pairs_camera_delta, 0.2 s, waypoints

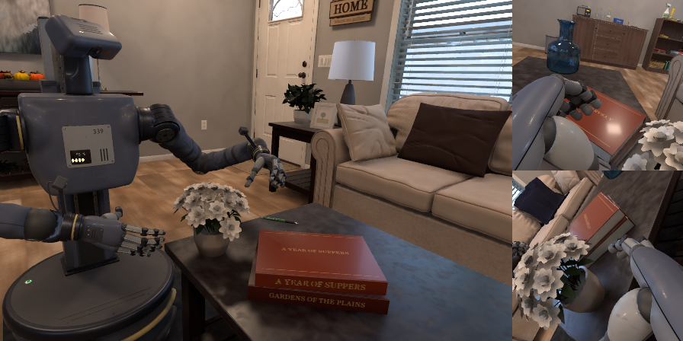R -285 127 806, 53 -4 85, 82 31 -49, 96, tips 15 -36 106, 21 129 108, 4 130 108, -13 131 104, -31 124 84. L 17 33 967, -31 73 -61, -79 15 59, 77, tips 15 6 124, 21 -87 126, 4 -86 126, -12 -86 122, -28 -94 107. Camera 484, 4 -96 -27

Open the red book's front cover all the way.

R: position x=+0 y=+0 z=+0 thumb thumb_x=+0 thumb_y=+0 thumb_z=+0 index index_x=+0 index_y=-1 index_z=+0 middle middle_x=+0 middle_y=+1 middle_z=+0 little little_x=+0 little_y=+1 little_z=-1 | L: position x=+26 y=-5 z=-13 rotation rx=+2.2 ry=+4.2 rz=-7.8 grip=-19 thumb thumb_x=+0 thumb_y=-11 thumb_z=+0 index index_x=+0 index_y=+11 index_z=+0 middle middle_x=+0 middle_y=+8 middle_z=+0 ring ring_x=+0 ring_y=+8 ring_z=+0 little little_x=+0 little_y=+14 little_z=+2
